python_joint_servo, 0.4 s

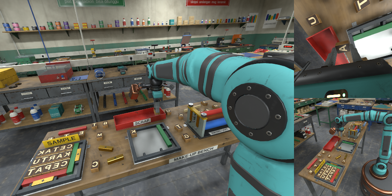R joints 11 2 101 0 77 -84, 662 -117 106, 0 0 -100, -95 30 0, 41. Camera 71 209 498, 82 -37 -43, -43 -90 -5
arm.servo_j([0.192, 0.034, 1.766, -0.002, 1.338, -1.459])
arm.gripper.move(0.041)

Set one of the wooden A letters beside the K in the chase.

arm.servo_j([0.006, -0.040, 1.885, 0.006, 1.296, -1.405])
arm.gripper.move(0.033)
